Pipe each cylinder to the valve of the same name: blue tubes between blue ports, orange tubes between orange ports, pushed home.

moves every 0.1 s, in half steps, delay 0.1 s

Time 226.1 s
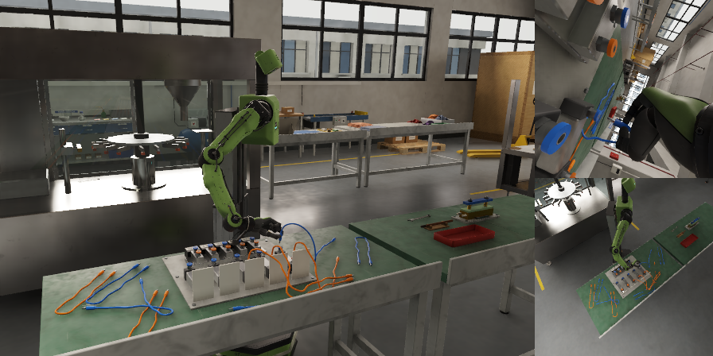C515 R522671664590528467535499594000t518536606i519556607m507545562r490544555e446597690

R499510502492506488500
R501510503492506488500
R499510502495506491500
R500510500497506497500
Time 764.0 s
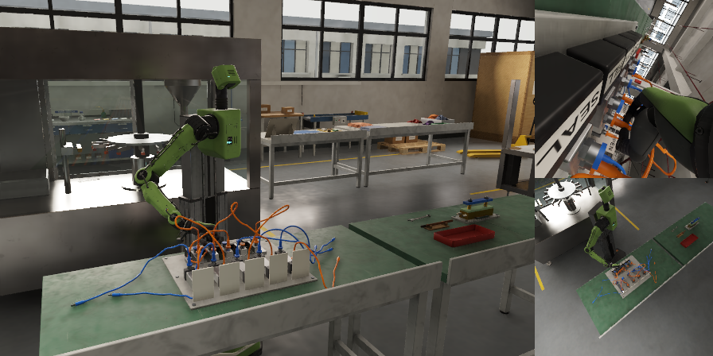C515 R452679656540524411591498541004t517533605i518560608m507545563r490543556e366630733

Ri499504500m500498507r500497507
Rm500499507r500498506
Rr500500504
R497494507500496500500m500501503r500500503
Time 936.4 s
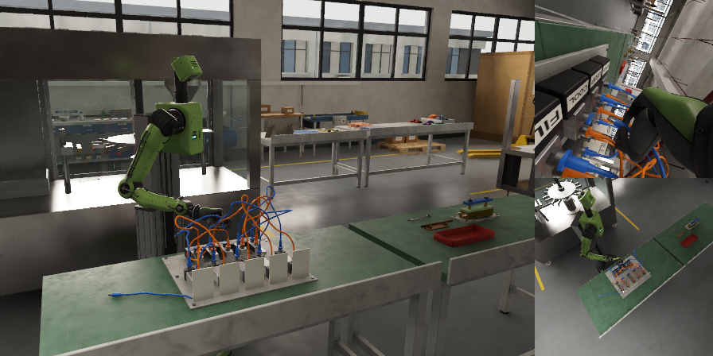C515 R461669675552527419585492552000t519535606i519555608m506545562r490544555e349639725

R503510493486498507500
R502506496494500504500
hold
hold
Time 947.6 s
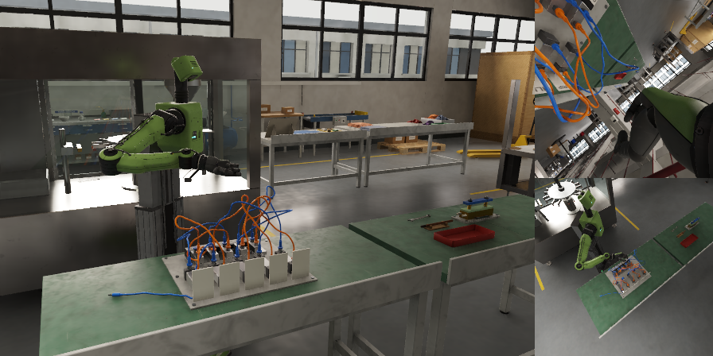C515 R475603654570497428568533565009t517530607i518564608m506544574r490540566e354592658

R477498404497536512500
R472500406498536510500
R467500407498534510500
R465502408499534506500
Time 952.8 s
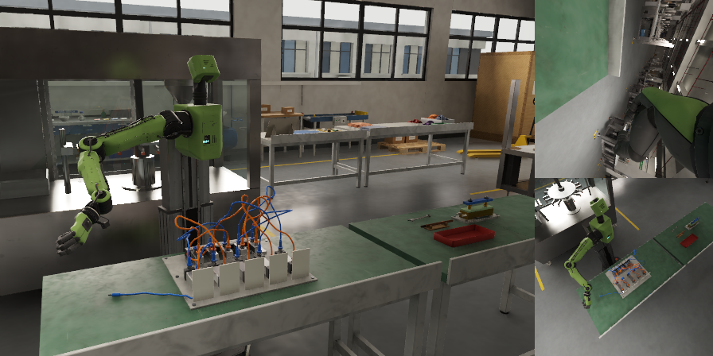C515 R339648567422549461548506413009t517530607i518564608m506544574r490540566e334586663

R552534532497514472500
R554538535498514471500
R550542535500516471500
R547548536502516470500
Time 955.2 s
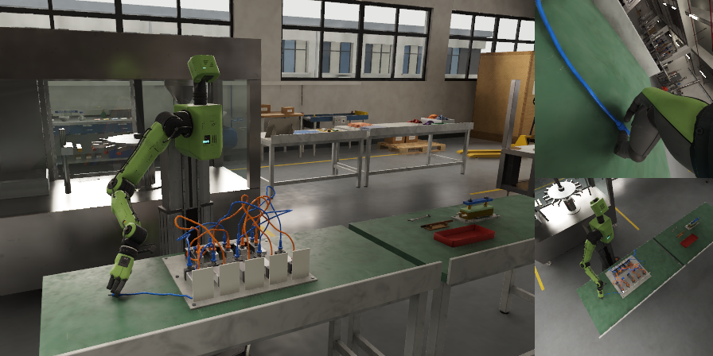C515 R373700592465593493512496401009t517530607i518564608m506544574r490540566e353628680

R500504500500500500500
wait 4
R502500501
hold
hold
hold
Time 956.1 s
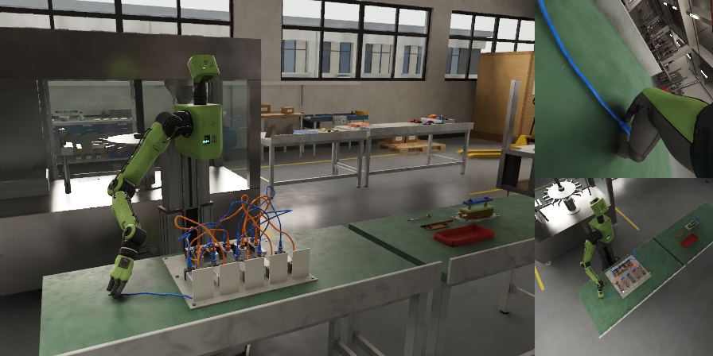C515 R373701592465593493512497401009t517530607i518564608m506544574r490540566e353628680

Rt500505500i500495500
hold
Ri500495500
Rt500502500i501494500
Ri501494500
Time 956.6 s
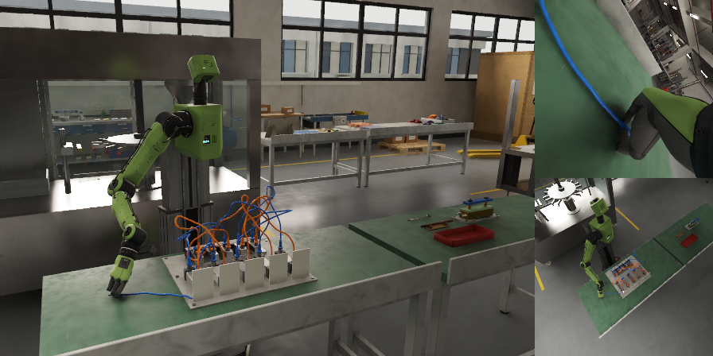C515 R373701592465593493512497401001t517534607i518558609m506544574r490540566e354628680

Rt500502499i500500499
R500500500t501509494i502490493m500500499r500500498
Rt503519487i504481485m500500497r500500497
Rt505527480i507474478r500500497
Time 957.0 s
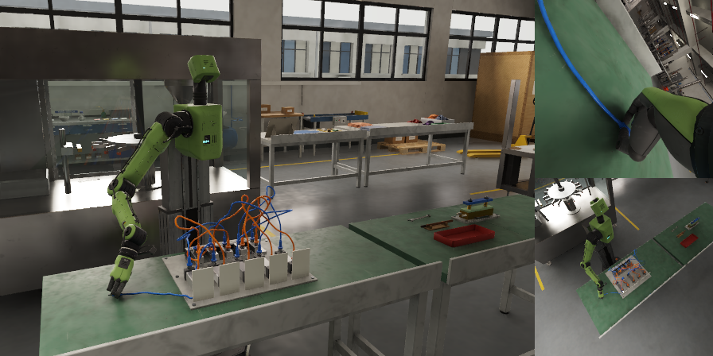C515 R373701592465593493512497401001t517535606i519557608m506544573r490540565e354628680

Rm500500497r500500497
Rt504529478i506473478m500500497r500500497
Rt504529477m500500497r500500497
Rm500500497r500500497
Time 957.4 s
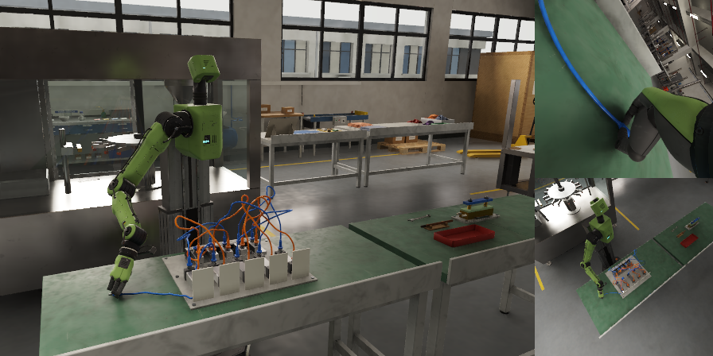C515 R373701592465593493512497401001t518535608i519556608m506544570r490540561e354628680

hold
Rt503529476m500500497r500501497
hold
Rm500500497
Rt501517489i503485491m500500499
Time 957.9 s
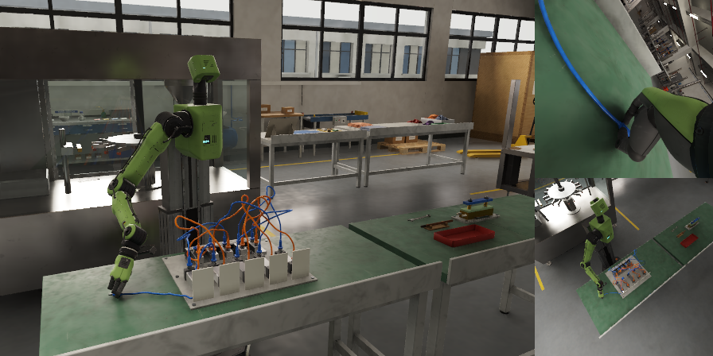C515 R373701592465593493512497401000t518535608i519557608m507544565r490541557e353628680

Rt500499500i500499500m500500502r500499501
Rt500498500i500501500
Rt500497500i500503500
Rt501496500i500504500
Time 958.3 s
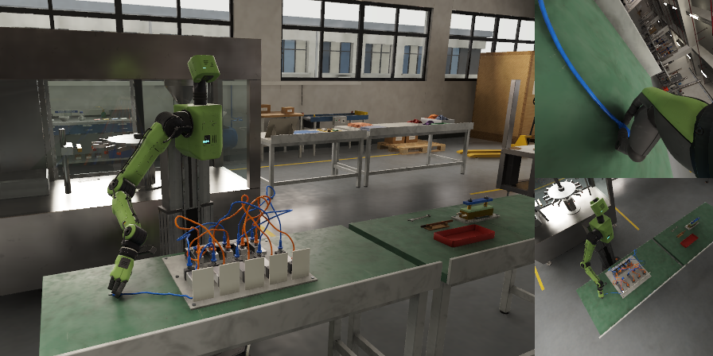C515 R373701592465593493512497401002t518533607i519557608m507544567r490540558e354628680

Rt500496500i499506500m500500502r500500502
Rm500500504r500500505
Rt499500499i499502500m500500505r500500505
Rm500500505r500500505
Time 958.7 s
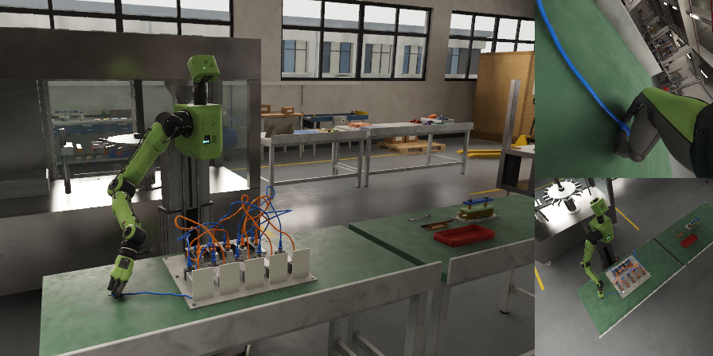C515 R373701592465593493512497401009t518529607i518563608m507544571r490540562e354628680

R500502500500500500500m500500502
R500504500m500500502r500500502
hold
Rr500500501
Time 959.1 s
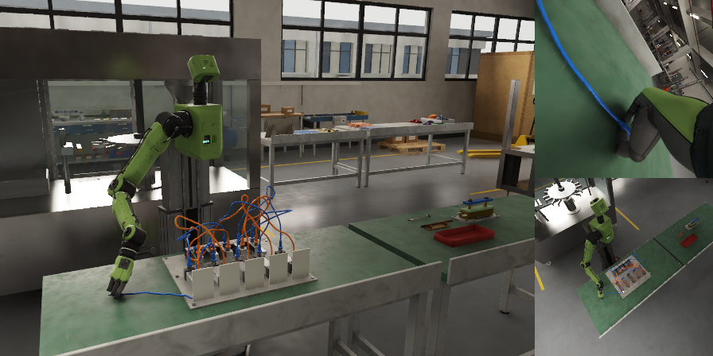C515 R373702592465593493512497401008t518530606i518563608m507544574r490540566e354628680

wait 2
Rt500505500i501495500
hold
Ri501495500
Rt500502500i501495500
Rt500497499i500499499
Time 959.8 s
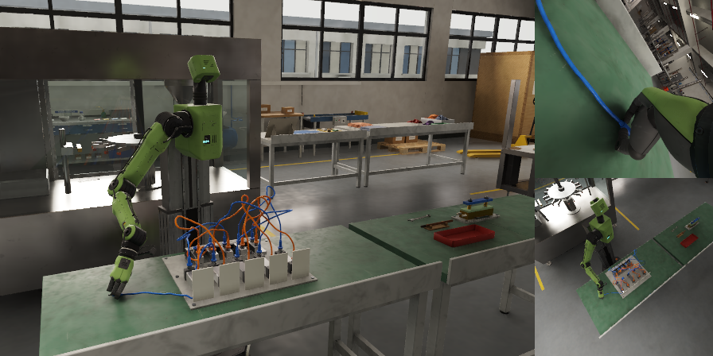C515 R373702592465593493512497401002t518535607i519559608m507544574r490540566e354628680

Rt501508494i502489493m500500499r500500499
Rt503520487i504481486m500500497r500500497
Rt503524485i504479485
Rt502519489i503483488m500500497r500500497
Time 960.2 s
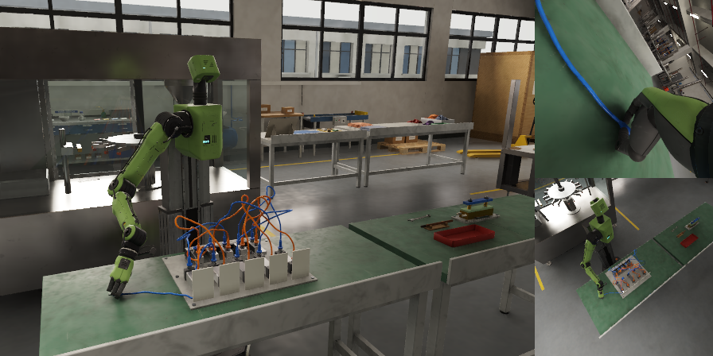C515 R373702592465593493512497401000t518536605i519556607m507544572r490540564e354628680

Rt502513493i503486491m500500497r500500497
Rt502509495i502489493m500500497
Rm500500497r500500497
Rt501510495m500500497r500501497
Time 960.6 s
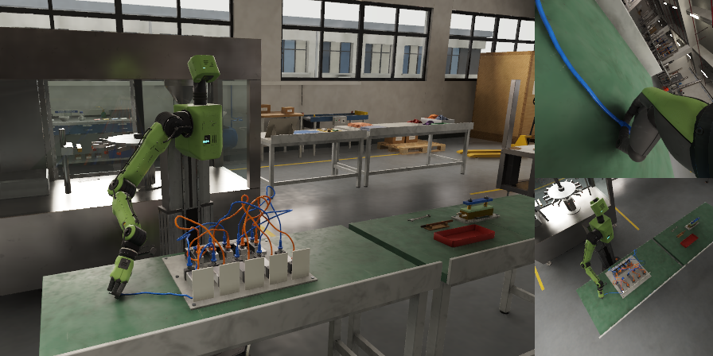C515 R373702592465593493512497401000t518535605i519556607m507544568r490540561e354628680

hold
Rm500500497r500501498
R500488500
R500470500497500501500
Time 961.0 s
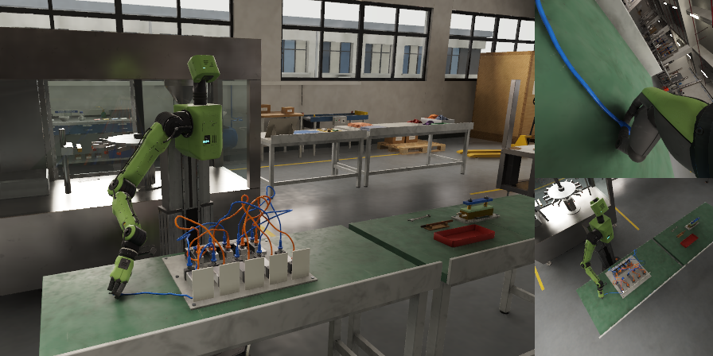C515 R373702592465593493512497401000t518535605i519556607m507544566r490541558e354628680

R500454500495502502500m500501498r500501499
R500444500494502504500
R502446501494502504500
R502458501497500503500
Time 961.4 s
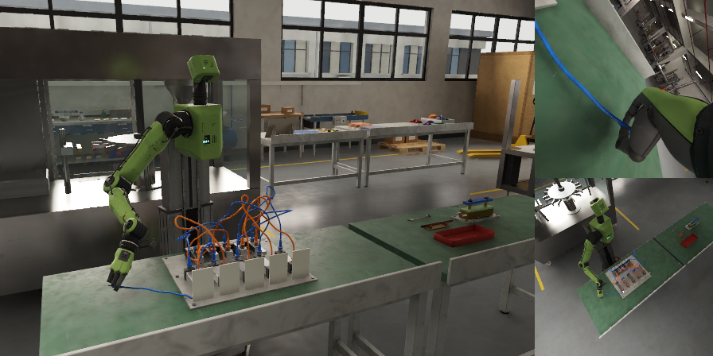C515 R373693592463593490511494401000t518535605i519556607m507545563r490542557e349624679

R500476500497500503500
R499490502
hold
hold
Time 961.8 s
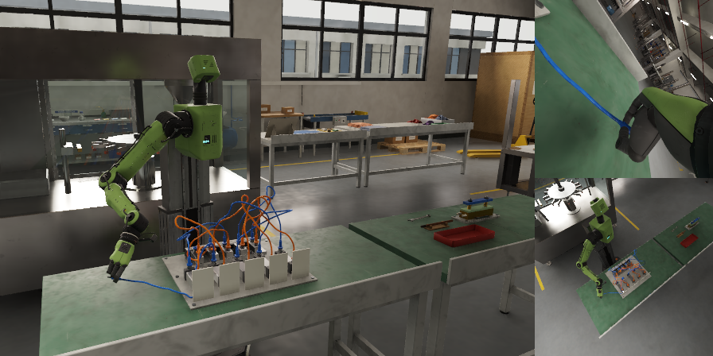C515 R373686592462592488511491401000t518535605i519556607m507545563r490542556e345621679

hold
R502500496497492497500
R501500494494484495500
R499498493491476491500
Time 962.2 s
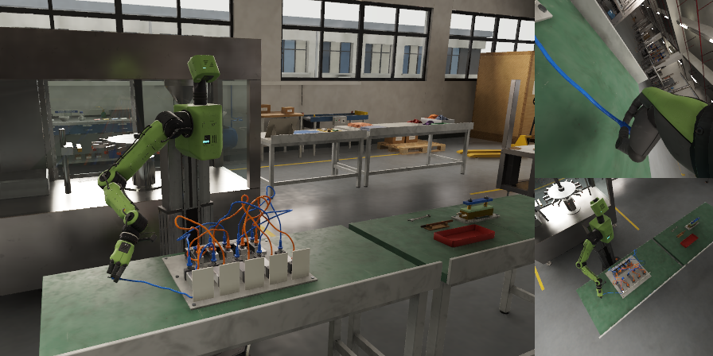C515 R373687591464592484517489402000t518535605i519556607m507545563r490542556e343619679

R499496493490468489500
R500492496492466488500
R500490496493466486500
R501488498495466487500
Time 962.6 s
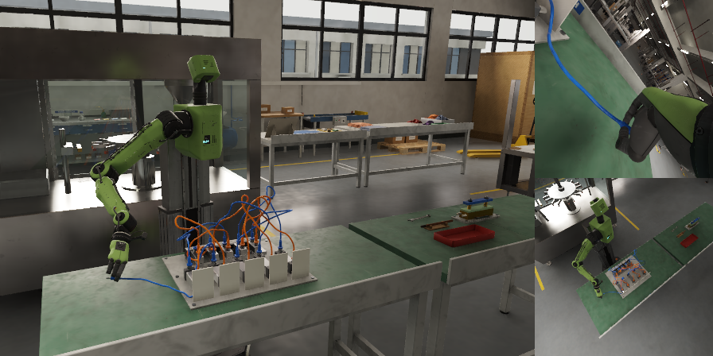C515 R373685589476593472536481409000t518535605i519556607m507545563r490542556e338612679

R502486501499466488500
R501484503501466487500
R499482506501466487500
R500478509504466486500
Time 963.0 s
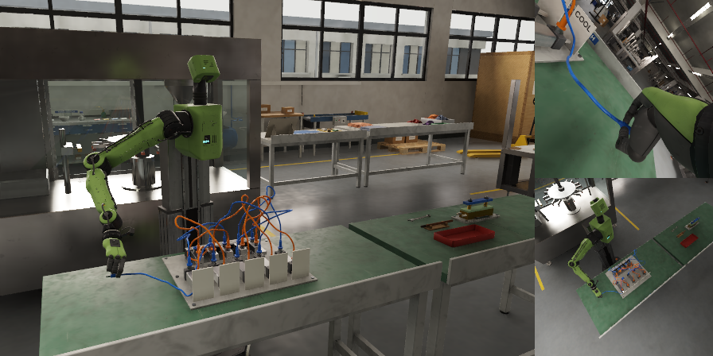C515 R374682589493594467556476421000t518535605i519556607m507545563r490542556e332602676

R501476513506466487500
R499474517509466489500
R498472519512468488500
R498470519513468486500
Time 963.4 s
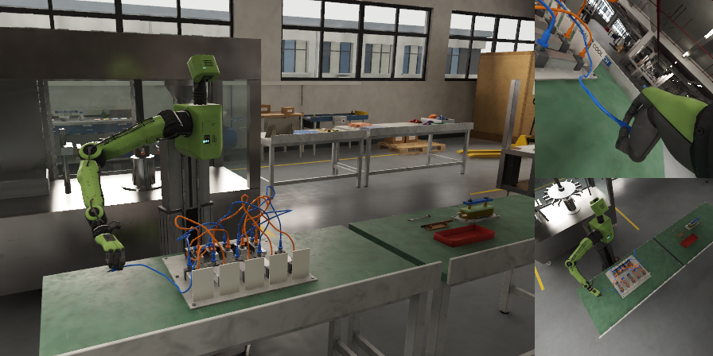C515 R374677593510596472573474436000t518536605i519556607m507545563r490542556e330591671

R497468521513470486500
R496464524516470488500
R497460527516470488500
R498456530519470487500t501512495i503488492r500501499
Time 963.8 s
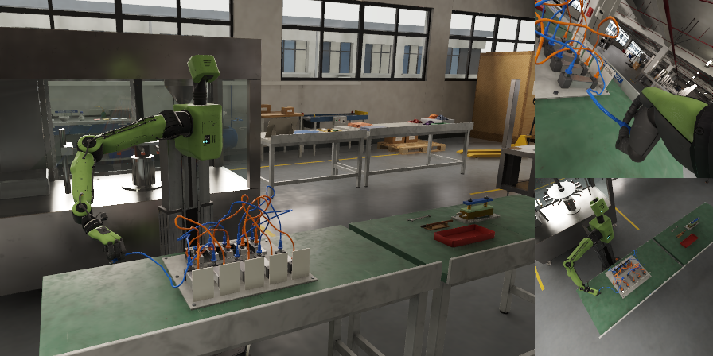C515 R374670598524596487583472451000t518536605i519556607m507545563r490542556e330583666

R501454533521470487500t501515492i503485489
R502452536522470486500t502517490i504483487
R503450538522472486500t503520488i505480485
R506450540524474486500t503522486i505478483
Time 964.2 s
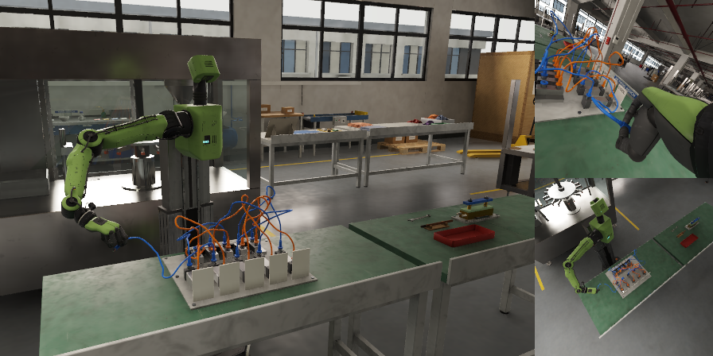C515 R374660606535593508589469466000t518536605i519556607m507545563r490543556e333576661

R509448543524474486500t504524484i506477480
R510450546524474485500t503524484
R512452547526474485500t504527482i507474479
R515454550526476485500
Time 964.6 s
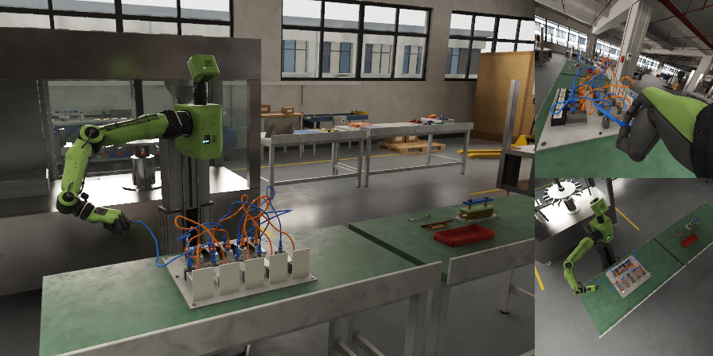C515 R377647617541584534591464479000t518537605i519556607m507545563r490543555e335571657

R515458555527478484500
R518464563529480484500t503524483i506474479
R522474569530482483500t502520487i505477483m500501499r500500499
R529488577530488481500t502516490i505480486m500501498r500501498
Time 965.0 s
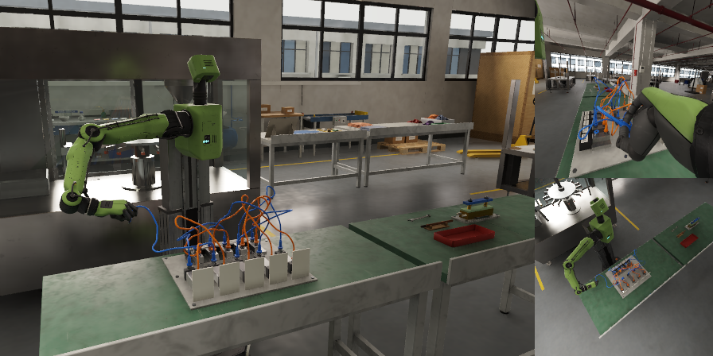C515 R381639631544569557589457485000t518537605i519556608m507545562r490543555e335571657

R537502584530496481500t501512494i503484490
R547518587528504482500t501511495i503485491r500501500
R552526585525514483500t501513493i503484489m500500501r500500501
R558532576524522486500t502517491i504482487
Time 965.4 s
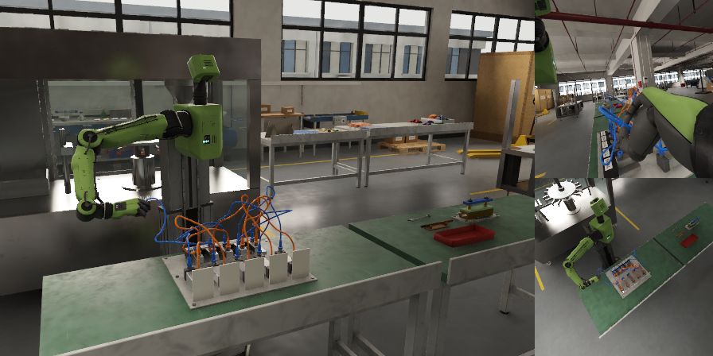C515 R390641648552552568583450475000t518536606i519556608m507546561r490544554e332576662

R562536563520528489500t502520488i504480484
R559536548517532492500t503522486i505478482m500499501
R554536535515534496500t504525483i506476479r500499501
R548534526514536498500t504527481i506474477
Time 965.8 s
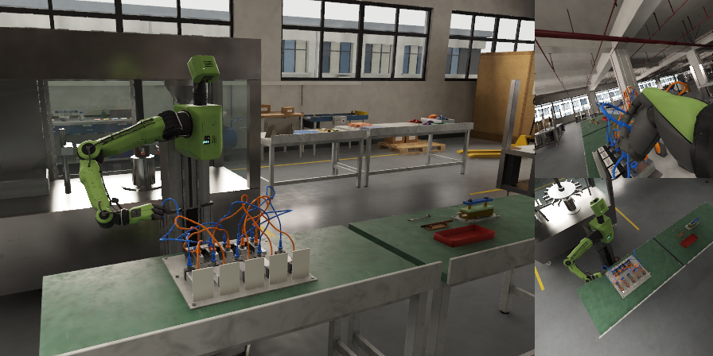C515 R403648660570537561570449450000t518536606i519556608m507545562r490544555e326590677

R545534518513536499500i507474477
R543532512514534502500
R540532509516534503500
R538532504517534501500
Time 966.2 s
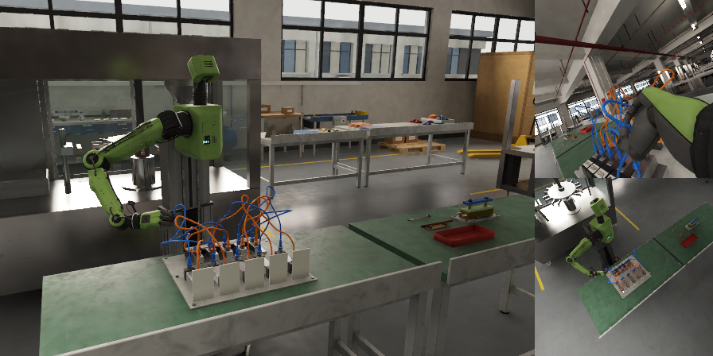C515 R415656663586530543552457426000t517537606i519556608m507545562r490543556e326605697

R535532500519534502500
R535534500519532502500
R533532499519530502500
R533530499521530503500
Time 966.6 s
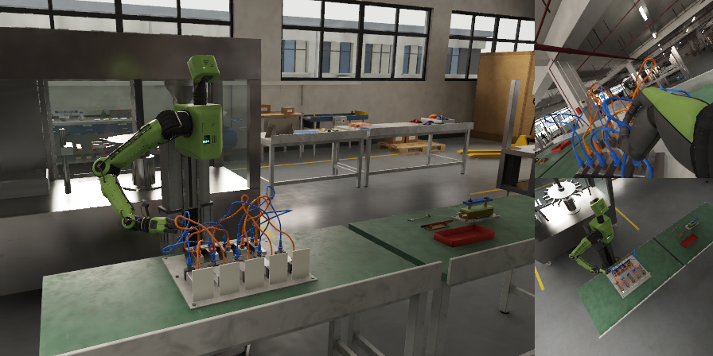C515 R423663663594525524531470410000t518537606i519556608m507545562r490543556e330615711

R529530498522528501500
R518518499513516501500t504523484i507475479
R506506501504506502500t503520487i505478482m500501499r500501499
Rt502516491i504481486m500501498r500501498
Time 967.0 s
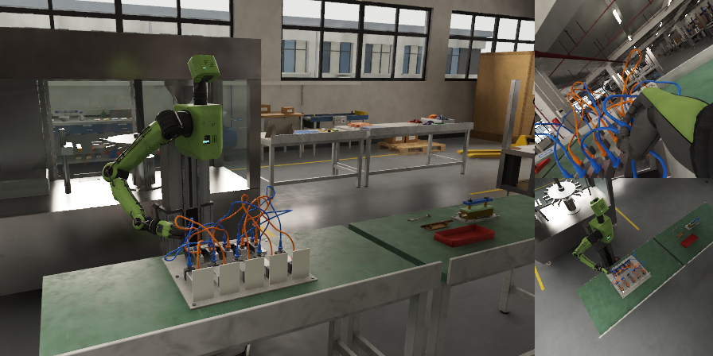C515 R427666662596524514519479404000t518537606i519556608m507545562r490543556e335620719

R498500499500500500500t501512494i503485489
R500498500t501511495i503485490m499500500
Rm500500501r500500501
hold
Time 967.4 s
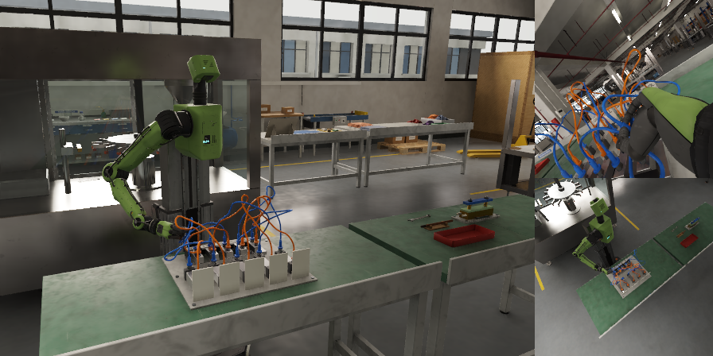C515 R427667662596524514519480404000t518536606i519556608m506546561r490544554e335620719

hold
R513512499511512500500
R528524497521522498500t502513494m500499501
R531522499523524497500t502514492i503486491
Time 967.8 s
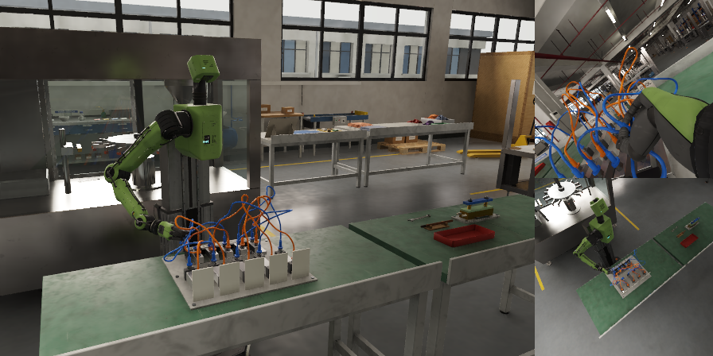C515 R430669661597522507510487401000t518536606i519556608m507546562r490544555e339623724

R529518498521520498500
R523512497516516498500
R514508498510510498500
R507504499504504500500
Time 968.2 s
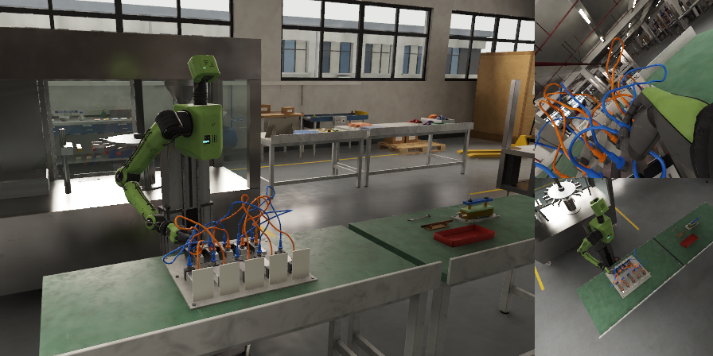C515 R435672660598520499499499400000t518536606i519556608m507545563r490544555e344627730

hold
R500500500500500500500
hold
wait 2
R500502500498500495500
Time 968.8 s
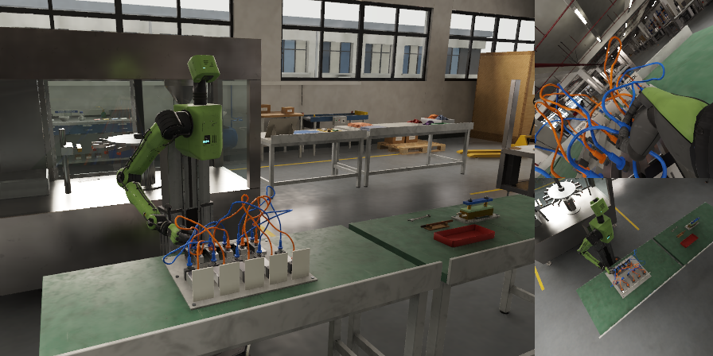C515 R435672660598520498498500400000t518536606i519556608m507545563r490544555e345628731

R500506500497502488500
R499508502496502485500
R499506502496502485500
R499506502498502486500
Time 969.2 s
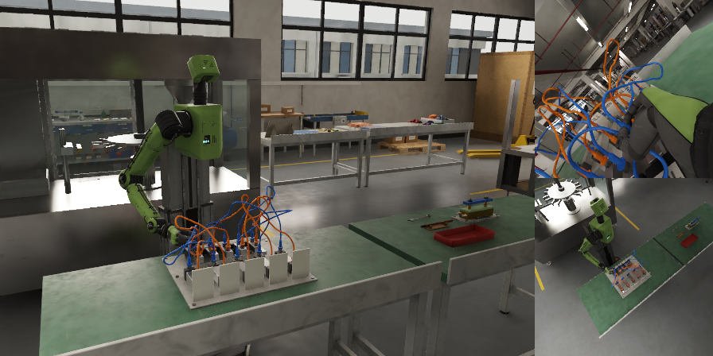C515 R435673660599511496496498400000t518536606i519556608m507545563r490544555e349631732

R498506504497502488500
R498508504497502492500
R499510502499502497500
R500512500500502500500
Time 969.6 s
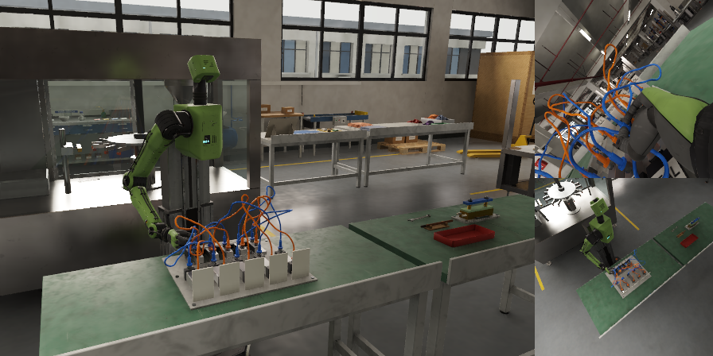C515 R434675661600503494494496400000t518536606i519556608m507545563r490544555e352633732

R500512500500502500500
R502510501500502500500
R502508501
R500504500
